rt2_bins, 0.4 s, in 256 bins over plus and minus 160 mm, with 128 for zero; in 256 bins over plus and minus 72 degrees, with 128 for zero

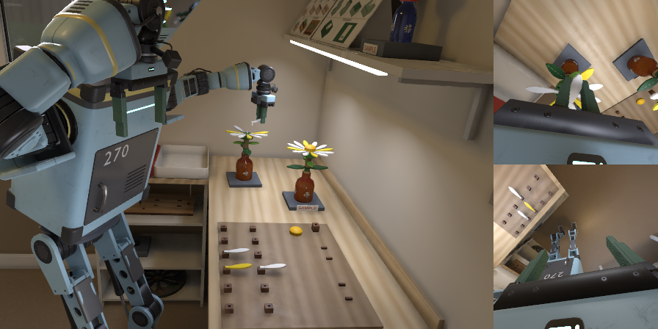R 302 -206 520, 0 0 -100, 0 -100 0, 110. L 200 787 295, -1 -1 -100, 87 -50 0, 19. Base. Camera 760 -807 733, -33 87 -36, 92 38 7

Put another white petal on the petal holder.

0 128 128 128 128 128 128 0 121 138 111 129 128 129 233 128 128 128
